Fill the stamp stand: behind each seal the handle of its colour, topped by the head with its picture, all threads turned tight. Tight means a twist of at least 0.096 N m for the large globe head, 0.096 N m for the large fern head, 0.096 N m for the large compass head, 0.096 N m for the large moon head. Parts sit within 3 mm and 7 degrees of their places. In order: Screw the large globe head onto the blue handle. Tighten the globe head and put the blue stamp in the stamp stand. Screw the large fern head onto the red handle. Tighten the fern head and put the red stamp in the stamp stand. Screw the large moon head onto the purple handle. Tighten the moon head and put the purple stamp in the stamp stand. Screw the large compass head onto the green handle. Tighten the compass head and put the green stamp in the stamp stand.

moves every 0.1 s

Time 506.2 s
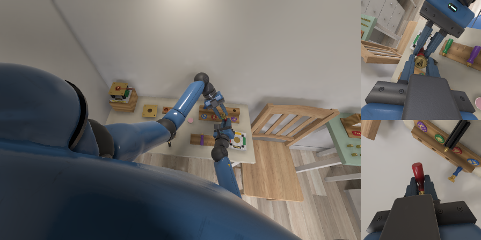C562 R565679346537528589428568509018e554651216 L559673349557565450419555480029e482636312

hold
L500499499500500500510
L500499499500500500508
hold
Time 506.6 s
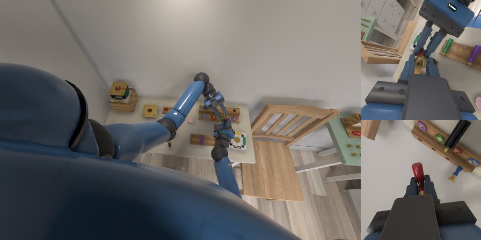C562 R565679346537528589428568509018e554651216 L559673349557565450419556481030e482636312

hold
hold
hold
L500500500494494505500
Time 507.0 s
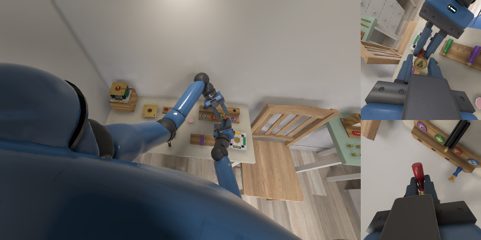C562 R565680346537528589428568508018e554651216 L559673349557565449419554479037e482636312

L500500500482479516500
L500499500472467525500
L500500500468463528500
L500500499467463528500
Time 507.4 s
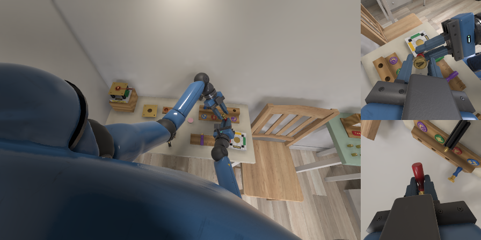C562 R565680346537528589428568508018e554651216 L559673349557565450426513434037e482636311

L500500499467463529500
L500500500467463529500
L500499500467463528500
L500499500467463528500
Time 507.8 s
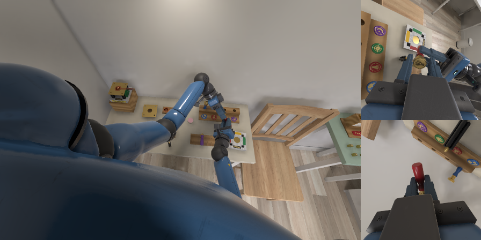C562 R565680346537528589428568508018e553651216 L559673349557565449489445417037e482636312

L500500500467463529500
L500500500467463529500
L500500499468463529500
L500499499468463529500
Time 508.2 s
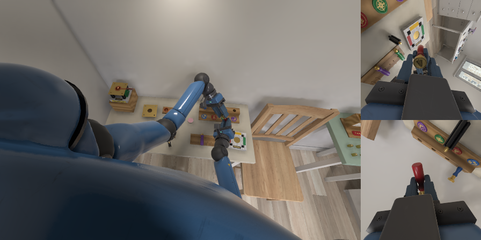C562 R565680346537528589428568508018e553651216 L559673349556565449556425465037e483636312

L500499500467463528500
L499500500467463528500
L499500500467463529500
L500500500467463529500
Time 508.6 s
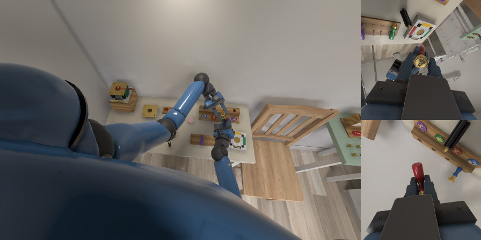C562 R565680346537528589428568508018e554651216 L559673349556565449582458538037e483635312

L500499500468463529500
L500499500468463529500
L500500499468462529500
L500500499467462529500
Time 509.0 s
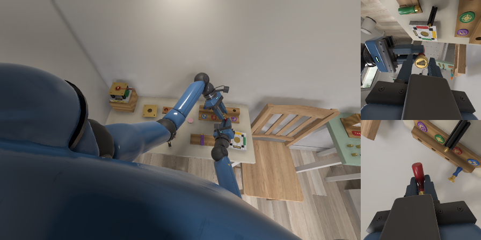C562 R565680346537528589428568508018e553651216 L559673349556565450550522584037e482636312

L500500500467463528500
L500499500473469524491
L500499500485483513500
hold
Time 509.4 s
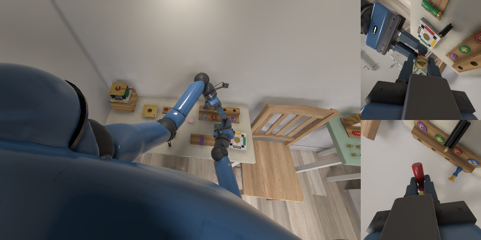C562 R565679346537528589428568508018e553651216 L559673349557565449508557582029e483636312

hold
L500499499506506495500
L500500499518521484500
L500500499528533475500
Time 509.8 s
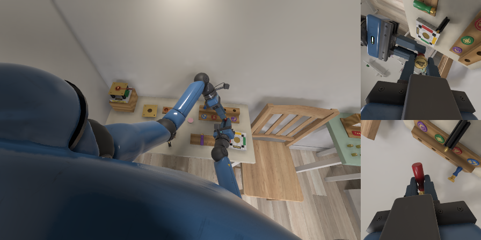C562 R565679346537528589428568509018e554651216 L559673349557565449533538586029e483636312

L500499499532537472500
L500499499533537471500
L500500499532537471500
L500500499532538471500
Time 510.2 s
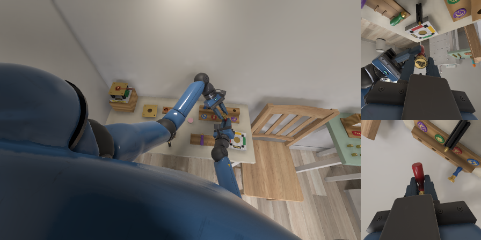C562 R565679346537528589428568509018e554651216 L559673349557565449576483563029e482636312

L500499499533538471500
L500499499533537471500
L500500499532537471500
L500500499532537471500
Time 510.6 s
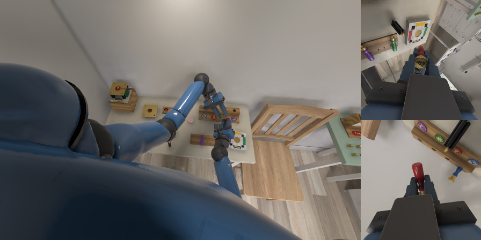C562 R565680346537528589428569508018e554651216 L559673349557565449569429486029e482636312

L500499499533537471500
L500499500533537471500
L501500500533538472500
L501500499533538472500
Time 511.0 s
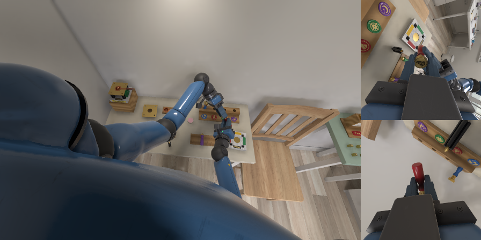C562 R565679346537528589427568509018e554651216 L559673349556565449509434425029e483636312

L501499499532537471500
L500499499532537471500
L500499499533538471500
L500499499533538471500
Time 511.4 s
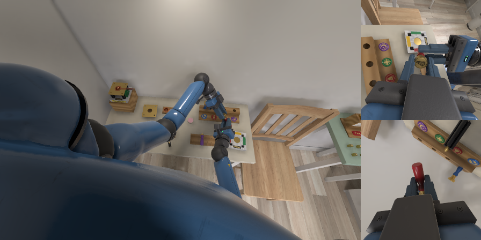C562 R565679346537528589428568509018e554651216 L559673349556565450443486419029e483636312

L501499499532538471500
L500500499532537471500
L500500499533537471500
L500500499528532475500
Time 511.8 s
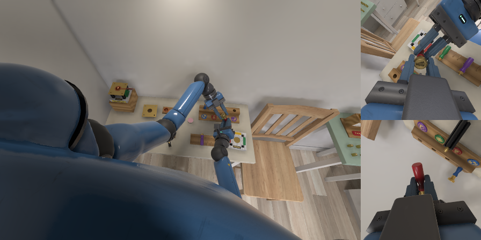C562 R565680346537528589428569509018e553651216 L560673349557565450418547468030e482636311

L500499499515518487500
hold
hold
L500500500500500499495
